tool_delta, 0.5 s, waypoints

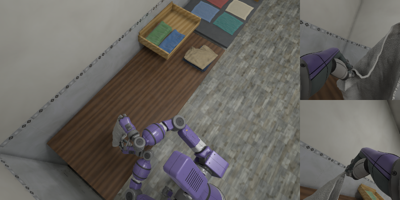R -168 1105 360, -38 69 61, -37 -72 58, 0, tips 15 44 124, 23 49 125, 7 48 126, -12 47 122. L -176 1312 264, -53 45 72, 85 33 42, 0, tips 16 -39 125, 23 -51 126, 2 -48 125, -12 -47 122. Base. Camera 1583, 2 91 41, 100 -2 0

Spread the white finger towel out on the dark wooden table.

R479512507500516485501t504528486i496480490m498491495r500501500 L529452485490497536500t503467484i496521491m502508496r500500500 B500500500
